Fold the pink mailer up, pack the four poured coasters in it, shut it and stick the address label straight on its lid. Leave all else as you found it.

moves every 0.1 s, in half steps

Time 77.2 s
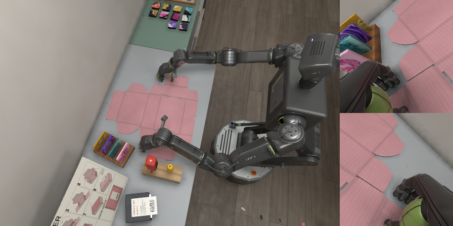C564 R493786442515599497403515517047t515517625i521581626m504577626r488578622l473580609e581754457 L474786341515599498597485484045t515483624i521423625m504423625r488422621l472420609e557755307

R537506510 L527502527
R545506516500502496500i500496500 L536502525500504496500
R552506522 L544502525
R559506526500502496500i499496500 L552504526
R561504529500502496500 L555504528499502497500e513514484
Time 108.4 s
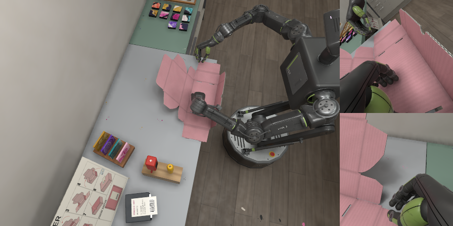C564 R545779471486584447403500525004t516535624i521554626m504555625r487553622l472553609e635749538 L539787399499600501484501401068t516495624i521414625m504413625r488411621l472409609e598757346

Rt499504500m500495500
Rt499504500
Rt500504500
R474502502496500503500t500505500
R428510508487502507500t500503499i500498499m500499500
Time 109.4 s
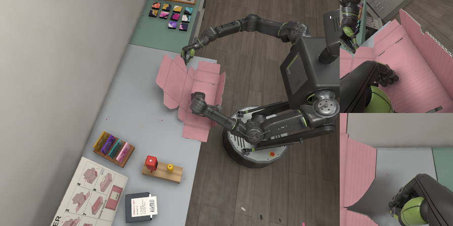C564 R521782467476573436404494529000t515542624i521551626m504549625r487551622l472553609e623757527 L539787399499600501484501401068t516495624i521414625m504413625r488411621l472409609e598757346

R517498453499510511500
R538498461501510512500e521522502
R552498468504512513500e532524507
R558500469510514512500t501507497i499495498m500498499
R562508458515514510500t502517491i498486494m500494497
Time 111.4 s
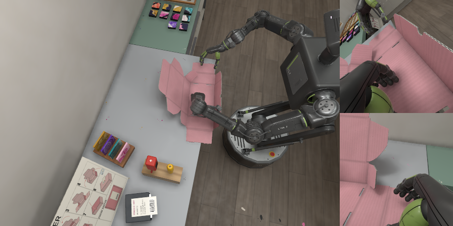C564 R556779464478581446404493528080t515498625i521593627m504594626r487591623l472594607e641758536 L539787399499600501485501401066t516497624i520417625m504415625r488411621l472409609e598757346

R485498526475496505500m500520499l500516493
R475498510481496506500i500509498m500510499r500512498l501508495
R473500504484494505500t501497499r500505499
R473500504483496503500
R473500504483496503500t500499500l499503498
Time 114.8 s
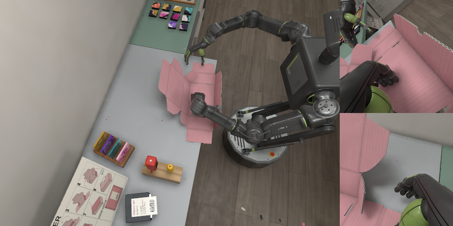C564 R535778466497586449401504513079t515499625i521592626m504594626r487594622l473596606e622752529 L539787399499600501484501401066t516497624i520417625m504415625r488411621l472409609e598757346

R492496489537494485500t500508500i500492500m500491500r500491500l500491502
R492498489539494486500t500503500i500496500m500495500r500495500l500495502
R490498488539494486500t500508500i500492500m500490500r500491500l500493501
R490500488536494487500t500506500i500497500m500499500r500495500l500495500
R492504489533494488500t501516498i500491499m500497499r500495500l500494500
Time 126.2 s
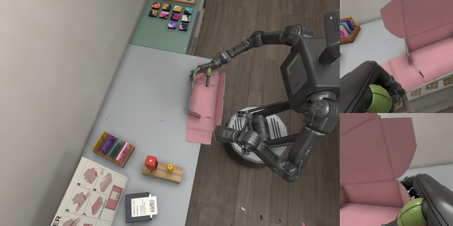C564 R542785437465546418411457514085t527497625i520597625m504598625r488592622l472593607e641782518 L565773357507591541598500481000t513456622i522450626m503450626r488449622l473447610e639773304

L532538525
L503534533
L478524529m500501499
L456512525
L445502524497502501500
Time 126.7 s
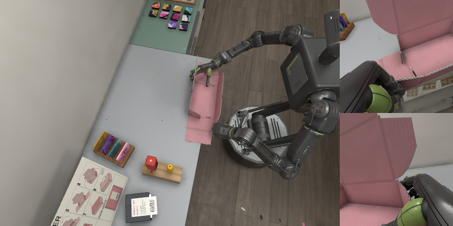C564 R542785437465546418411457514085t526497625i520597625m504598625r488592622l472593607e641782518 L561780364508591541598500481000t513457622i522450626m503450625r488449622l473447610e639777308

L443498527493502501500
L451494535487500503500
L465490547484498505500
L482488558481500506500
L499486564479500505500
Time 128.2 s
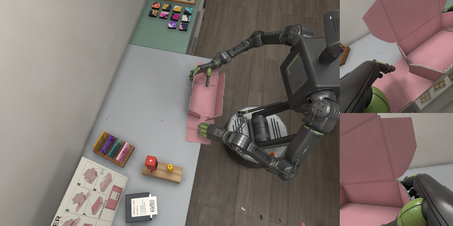C564 R542785437465546418411457514086t527497625i520597625m504598625r488592622l472593607e641782518 L556777354500595530587515453096t513527615i523383619m503378616r486382614l469386595e635772306

L569520427506540532500t501508495i498488492m501495496r503491494l502492493e606514460
L566534455513536540500i499494495r501494496e612534488
L559550481521530547500e611558521
L555566503526522549500t501499500i500496495e605576558
L547578517530516551500i500496495e591584589
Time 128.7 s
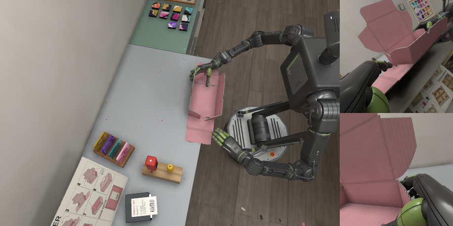C564 R542785437465546418411457514085t526497625i520597625m504598625r488592622l472593607e641782518 L571789348471583549556556439096t515531612i521376615m504376614r487375610l471381591e664783307

L532586525533508550500i500497496
L510594532535500545500i500500499
L486602540538490540500
L476590539533486532500
L483548525518492518500
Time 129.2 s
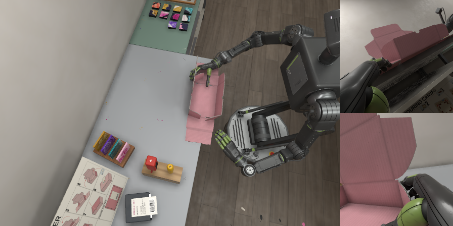C564 R542785437465546418411457514085t527497625i520597625m504598625r488592622l472593607e641782517 L570810356444549567532587463096t515531612i522376612m504376614r487375610l471381591e671801338

L495512506504498505500
hold
hold
L474500507498494499500
L451502513498488499500i500501500
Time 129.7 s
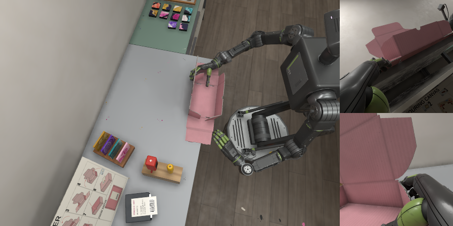C564 R542785437465546418411457514085t526497625i520597625m504598625r488592622l472593607e641782517 L567812357441547566531588465096t515531612i521376612m504376614r487375610l471381591e669802340

L444498514500488500500e470502507
L450490510504490502500t500496502i500504502m500503502r500503503l501501501e475498496
L465476507506492505500t500495503m500502501e480498499
L479462505510498512500t500487507i499508504m500503501r500506504l501504504e484500505
L485458503510506512500t501479509i499511505m500505501r500505503e476500503
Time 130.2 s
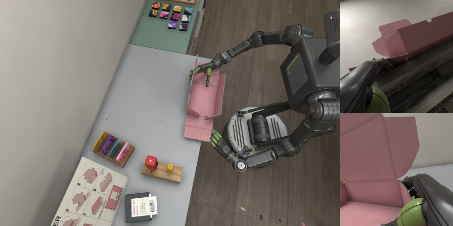C564 R542785437464545418411457515086t527497625i520598624m504598625r488592622l472593607e641782517 L555806360434539564528592472096t515522617i521383616m504381616r488380614l472384593e662802341

L486460502509512509500t501477509i499512505m500506502l500503503e469496495
L488462501506516505500t501479506i500511504m500505502r500503502l500502502e466490483
L490464502502520501500t501486503i500507503m500503502r500503502l500503502
L495466502498522499500t500488501i500507503m500502502r500504503l500503503
L496466503496520495500t500492500i500505503m500502502r500504503l500504503
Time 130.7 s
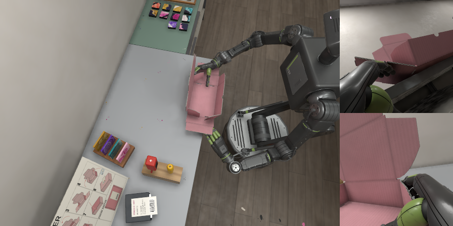C564 R541785437465545418411457515088t527496625i520599624m504598625r488592622l472593607e641782517 L553797361444536575521593471087t516495625i520396621m504390620r488385617l472388597e653799337

L497464505492514494500t500491500i500508503m500504503r500506503l500505504
L499464506488508492500t500486501i500513505m500510505r500512504l500510507
L499464506485504490500t500486501i500513505m500510505
L499466506484502492500t499520499i501496500m500504502r500508502l500507504
L500478504489500495500m500499501
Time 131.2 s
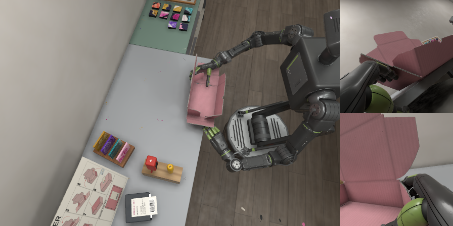C564 R542785437465545418411457515086t527496625i520598624m504598625r488592622l472593607e641782517 L553788362453549573526587458071t515491626i521408627m504403626r488398622l472400604e651796329

hold
Li500492499m500499500
Li500493499
Li500493499
L501494503498500499500t500496500i500499499m500504500r500504500l500498499
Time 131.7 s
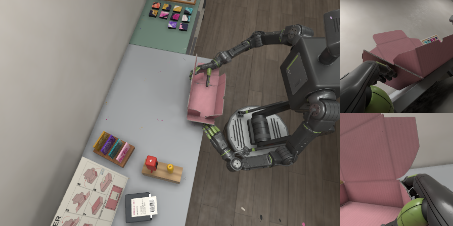C564 R542785437465545418411457515086t527496625i520598624m504598625r488592622l472593607e641782517 L553788362453550573527587458090t515506624i520403626m504401626r488399622l472400605e651795328

L497484510492496494500t500491502i500501500m500502500r500505500l500503502
L495476518481492488500t501480502i500508501m500504500r500505500l500504502
L498472526477486484500t501469500i500513501m500507500r500504500l500506503
L502470526477478484500t501470498i500513501m500508500
L511472523480470483500t501477495i500510499m500508499r500504500l500504501
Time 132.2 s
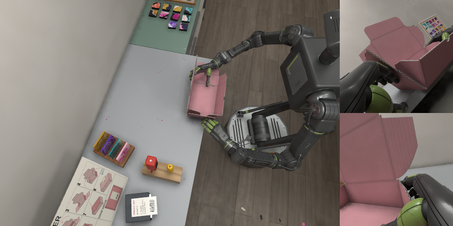C564 R542785437465546418411457514086t527496625i520597625m504598625r488592622l472593607e641782517 L552782367452568556545573449042t516472625i520420628m504410626r488406622l472406607e653792321

L518474523481464484500t499517499i501494498m500504500r500507500l500506502
L519476523484462483500t499524500i502490497m500502500
L518476523487460482500i502487497l500502501
L512476520487458482500i502491498
L511478519489454483500i501494499
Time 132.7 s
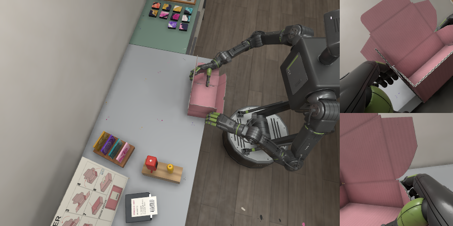C564 R542785437465546418411457514086t527496625i520597625m504598625r488592622l472593607e641782517 L556778371449581530570559459065t515492624i521412624m504413625r488413622l472410609e655793321

L508482520490452484500
L507488522496450491500
L507492522496448498500i500500501
L506494523497450501500i500501501e490520589
L500494522499456502500i500502501e476506555
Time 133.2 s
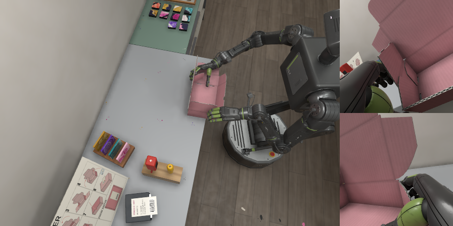C564 R542785437465545418411457514086t527496625i520597625m504598625r488592622l472593607e641782517 L558774376446584501584554499067t515493624i521410625m504413625r488413622l472410609e650801345

L486490520499470497500i500502501e452490523
L474486516499486493500i500502501e436478503
L470482514499502493500i500502501e438474486
L475484514500514496500t504499501i500502500e459480479
L486486513502528505500t504498501i500502500e492488462
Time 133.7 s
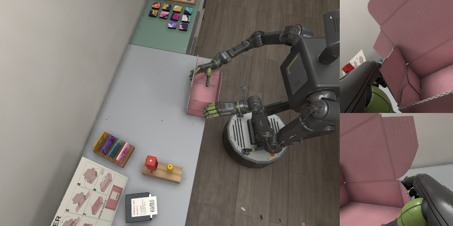C564 R542785437465545418411457515086t527497625i520597625m504598625r488592622l472593607e641782517 L553770379448586498586552503068t513496624i521412626m504413625r488413622l472410609e638796345

L498488513502542514500t503496501i500498500r500504500l500504500
L505494516502548514500t502491500i500501500m500502500
L505498521503550508500t501486500i501504500m500503500
L503502524501552498500t501490500i502503500m500502500
L502508523495550488500
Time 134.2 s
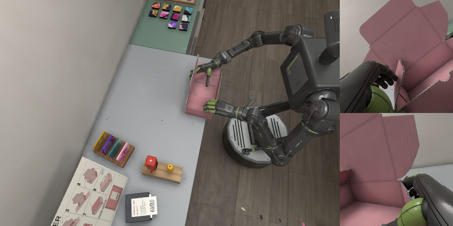C564 R542785437464545418411457515086t526497625i520597624m504598625r488592622l472593607e641782518 L553768385446582521575558469061t513490625i519412625m504415625r488416622l472414609e640791327

L497512519489544478500t502494500i502504500m500502500r500502500l500502500
L495514518483540471500t502494500r500503500l500503500
L495520518479534467500t501494500i501504500m500503500
L495522518478528469500t501494500i500503500m500503500r500503500l500503500
L498514513485518481500t500496500i500502500r500503500
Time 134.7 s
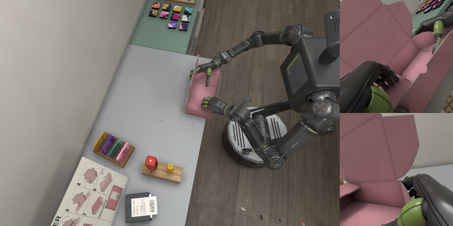C564 R542785437464545418411457515086t526497625i520597625m504598625r488592622l472593607e641782517 L553773390477595521570531436054t515486625i521416625m504417625r488419622l472418609e625777320

Lm500503500r500503500l500503500
Lt500499500m500501500
Li500499500
L498506499497500496500t500500499
L490518502484502483500
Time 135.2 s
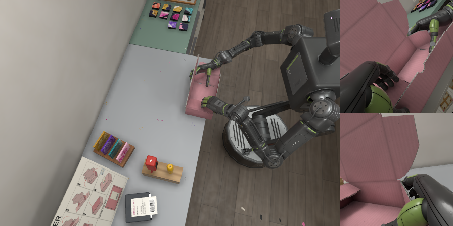C564 R542785437464545418411457515086t526497625i520597625m504598625r488592622l472593607e641782517 L553774390483597517569524432053t515486624i521417625m504420625r488421622l472421609e623776320

L486528502473508473500
L495530488474520476500
L505524473483530485500t499499501
L507518465490538493500
L503516463494546495500t499506501i500497500m500494500r499492500l500498501
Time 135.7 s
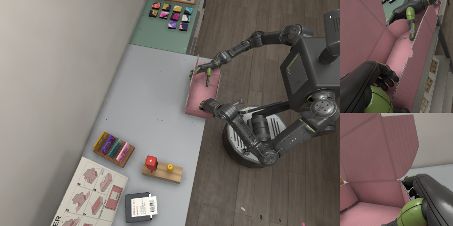C564 R542785437464545418411457515086t527497625i520597625m504598625r488592622l472593607e641782517 L553780386498600501550502413054t515487625i521416625m504420625r488421622l473418609e615768322

L492516467497554496500t500506500m500493500l499492500
L481514475497556496500t500503500i501500500m500497500r500494500l499495500
L473510486494550499500i500502500r500499499
L469506495491544500500t500495500i500505500m500505500r500499500
L465502502488538501500i500505500m500505500l500501500
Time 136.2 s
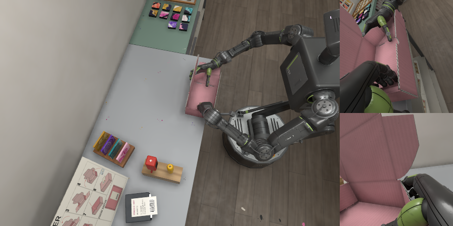C564 R542785437465545418411457515086t527497625i520597625m504598625r488592622l472593607e641782517 L547782382500600496504496400058t515489625i521418625m504416625r488412621l472412609e607762326

L465498507486534502500t500491500i500505500m500500499
L468498510486530502500t500497500i500505500m500499500
L475498510486524502500t500491500i500501500
L484500510485512503500t500498499i500503500m500502500l500502500
L493502510484504505500t500496499i499504500m500503500r500501500
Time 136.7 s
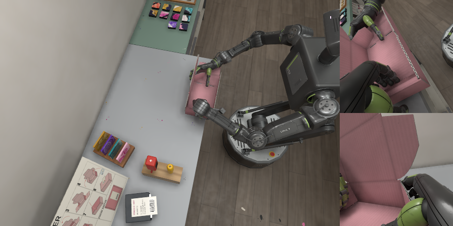C564 R541785437465545418411457515086t527497625i520597625m504598625r488592622l472593607e641782517 L540782384497599484484483403048t515481625i521420626m504416625r488412622l473413609e598752338

L500502509487500504500t500497499i499507500m500506500
L501502507489500503500l500502500
L500502504492500503500t500496500m500504500
L500502500495500502500t500496499i500504499m500503499r500501500
Li500504499m500503499l499501500
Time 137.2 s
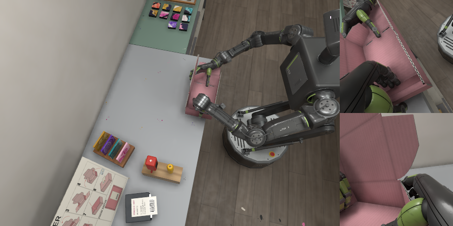C564 R542785437464545418411457515086t527497625i520597625m504598625r488592622l472593607e641782517 L540783386494596474484474405037t515477624i521426625m504423625r488413622l473416609e597751340

L501500498t500497500i500504500m500503500l499501500
L501500498499500502500l500502500
L502500496502500501500r500501500
L499498493513500496500t500497500i500505499m500502500l500502500
L499494488526500493500m500503500
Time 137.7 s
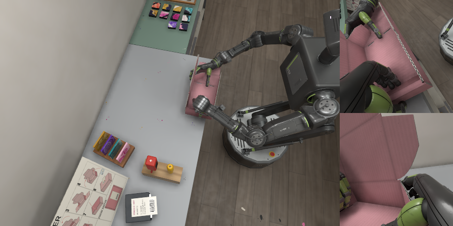C564 R542785437465545418411457515086t527497625i520597625m504598625r488592622l472593607e641782517 L540783386495598480483480403031t516473624i521429625m504426625r488414622l473419609e597751340

L497494487530500493500t500497499i500505499r500501500l500502500
L498494486530498493500
L499494488528500494500t500498500i500505500m500502500l500502500
L501494489526500493500t500499500i500505499r500501500
L500496491523500494500t500498500l500502500
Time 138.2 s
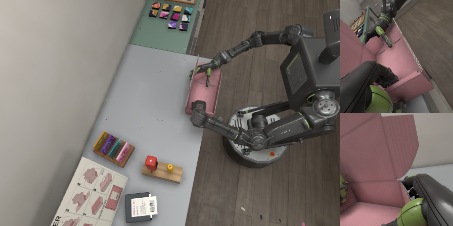C564 R542785437465545418411457515086t527497625i520597625m504598625r488592622l472593607e641782517 L539782384502600507483507402026t516470623i521431625m504428625r488415622l473421609e599754337

L500496491523500494500t500496499i500506498m500503499
L500496491523500494500t500495499i499506499r500501500l500502500
L500496491521500495500t500495499i499506499m500503499
L499494493518500496500t500495499i499507499r500502500l500502500
L500492496513500496500t500495498i500508498m500503499
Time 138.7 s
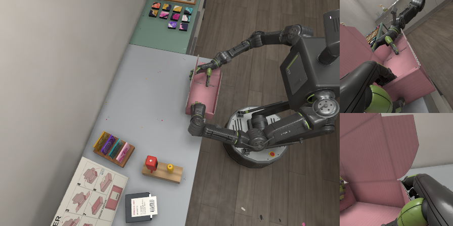C564 R542785437465545418411457515086t527497625i520597625m504598625r488592622l472593607e641782517 L539781383506597525484525405021t516467623i521432625m504430625r488416622l473424609e600756337

L502492496511500497500t500493498i500509498m500504499r500502500l500502500
L502492496510500498500t501492498i500509498m500504499r500502500
L500492496512500499500t501491498i500510498r500502500
L499492497510500498500t501490497i500510497m500504499r500502500l500501500
L501492498505500498500t501489497i499512497m500505499r500503500l500502500
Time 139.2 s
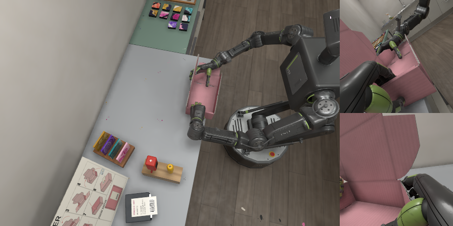C564 R541785437464545418411457515086t527497625i520597625m504598625r488592622l472593607e641783517 L539780383509594534484535408018t516465623i522433625m504431625r488419622l473426609e600756337

Lt501488496i499513496m500506499
Lt501487495r500503499
Lt501485495i499514496m500507498r500503499l500502500
Lt501484494i499515496r500503500
L501496498503500499500
L501494498t502481493i500516495m500508498r500503500
L501492498504500500500
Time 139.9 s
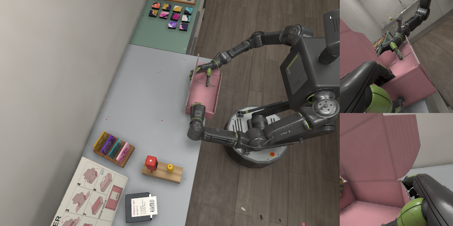C564 R541785437464545418411457515086t527497625i520597625m504598625r488592622l472593607e641783517 L539780383509593535484536408017t516465623i521434626m504432625r488425621l473428609e600756337

L501492498t502479492i499517494m500508497r500503500l500501500
L501494498505498498500t502477491i499518494m500509497r500503500
L501492498
Lt503475489i499519493m500510496r500503500l500502500
Lt503474489i499520493r500503499
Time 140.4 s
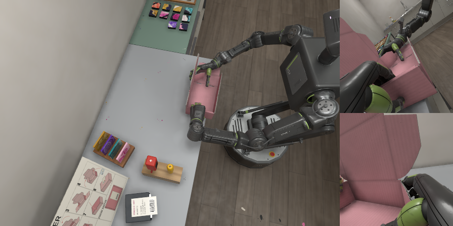C564 R541785437464545418411457515086t527497625i520597625m504598625r488592622l472593607e641783517 L539779383509592538485539409016t515465623i521435626m504433626r488429621l473428609e600756337

hold
L501494498t503473488i499521492m501510496r500503500
Lt504471487
hold
Lt504471486m500510496r500503499l499502500
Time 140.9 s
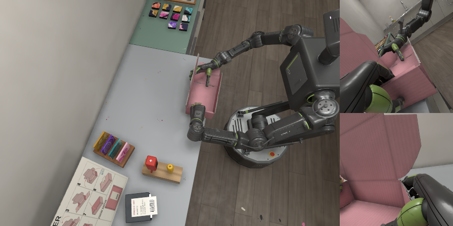C564 R541785437464545418411457515086t527497625i520597625m504598625r488592622l472593607e641783517 L539779383509592537485538409015t516464623i521436626m504434625r488431621l473429609e600756337

hold
L503492499503500499500
hold
L500492500r500502500l500503500
L500492500503500499500
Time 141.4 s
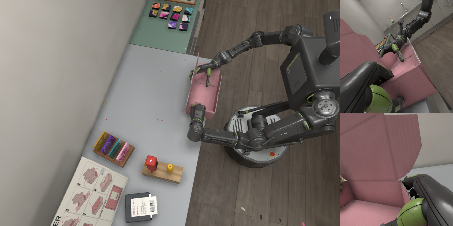C564 R541785437464545418411457515086t528497625i520597625m504598625r488592622l472593607e641783517 L539778383510592538485539409013t516464623i521437625m504435625r488432621l472429609e600756337

L500490500
L500492500503498499500
hold
L503494499
hold
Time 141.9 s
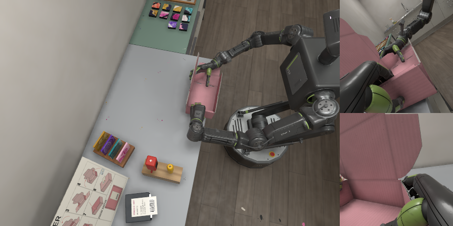C564 R541785437464545418411457515086t528497625i520597625m504598625r488592622l472593607e641783517 L539778383510592539485540410013t516464623i521438625m504435625r488432621l472429609e600756337

hold
L502498501495500502500
L503504504482500504500
L504506506474498507500
L504508506471500508500t503472486m501507497r500502500l501503500
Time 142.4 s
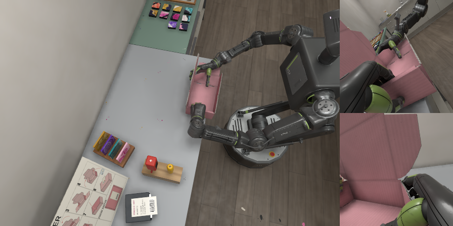C564 R541785437465545418411457515086t528497625i520597625m504598625r488592622l472593607e641782517 L539779383506596528484528406012t516464623i521438625m504436624r488433621l472431609e600756336

L505510507470500507500r500503499l500502500
L504510509470500507500t503469485i499519493m500508498l500502500
L504512509467500508500r500503500
L504510509465500507500
L505512507464500509500t504465483i500515494m500504499l500502500
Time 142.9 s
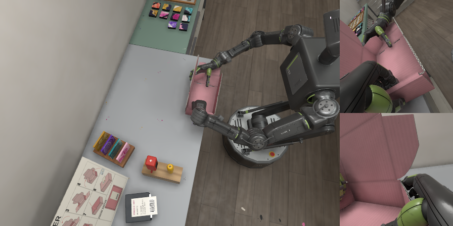C564 R542785437465546418411457514086t527497625i520597625m504598625r488592622l472593607e641782517 L540781384499600499483499401012t515467624i520442624m504440623r488437621l473434609e599753337

L504516506462500508500t504464482i500514495r500503500
L504516502478500504500
L502514496503500499500t504465483i499512496r500503499l500502500
L502512492519500494500
L500510491524500492500t504463482i499511497m500502500r500503499
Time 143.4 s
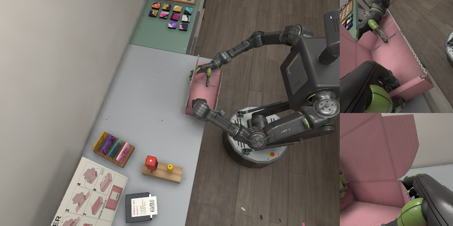C564 R542785437465546418411457514086t527497625i520597625m504598625r488592622l472593607e641782517 L540781384497600492483492402012t515468624i520443623m504440623r488439621l473436609e598753338

L502510492524500492500
L501510494524500492500
L501510494523500494500i500514495l500501500
L502508496521500495500
L502506496519500494500
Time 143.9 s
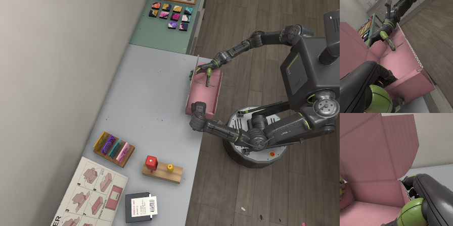C564 R542785437465546418411457514086t527497625i520597625m504598625r488592622l472593607e641782517 L539781384502599513483513402011t515465624i521441624m504438625r487437621l473437609e599755337

L501504498520500492500
L503502499521500495500t504468484m501505498r501505498l500503500
L503500499521500495500
L503498499521498495500l500504499
L502498501521498495500m500502499l500505499
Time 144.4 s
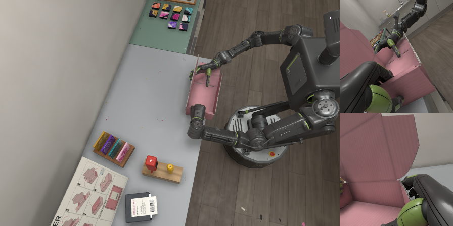C564 R541785437465546418411457514086t527496625i520597625m504598625r488592622l472593607e641782518 L539781383508594532484533407006t515463623i521443624m504440624r488439621l473435610e600756337

L502498501518500496500r500504499
L501496503t504471485
Li499511496
hold
hold
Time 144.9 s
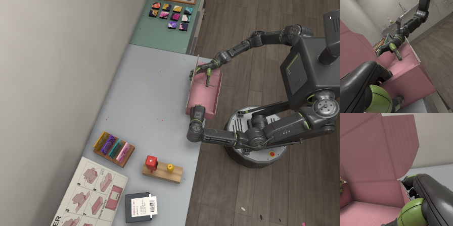C564 R542785437465546418411457514086t527496625i520597625m504598625r488592622l472593607e641782518 L540781383510592538483539409006t515463622i520443624m504441624r488440621l473434609e599756338

L500498504495496502500i500511495l499506499
L501500507478496507500e504498488
L503500508469496509500t504471485r500504499
L504502506464496509500m500501500
L504506506463498510500l500504499
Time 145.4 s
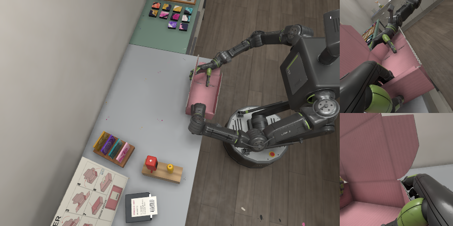C564 R542785437465546418411457514086t527496625i520597625m504598625r488592622l472593607e641782518 L539781383504599517482517403005t515462622i521443624m504441624r488440621l472437609e599755336

L504508506461498510500t504473487
L503508504472498506500t501486495i500505498r500502499l500501500
L502510501t500501500i500500501m500500499r500499500l500498501
L501508498501498498500t500502500i500497501m500497500r500497500l500496501
L500504496t500504500i500495500m500495500r500495500l500494500
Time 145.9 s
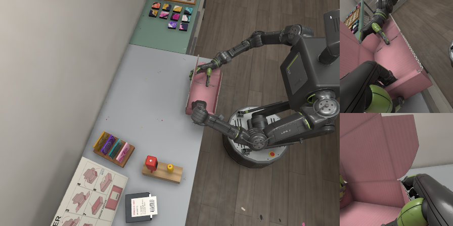C564 R542785437465545418411457514086t527496625i520597625m504598625r488592622l472593607e641782517 L539782383499600499483499401008t516464623i521442625m504440623r487439621l472437609e599753336

L500480496504500497500t500511501i500489500m500490501r500490501l500491500
L502446496t500513501i500487500m500492501l500491500
L502428492t500510501i500492501m500494501r500494501
L501430485503498499500
L500452478507496499500r500499500
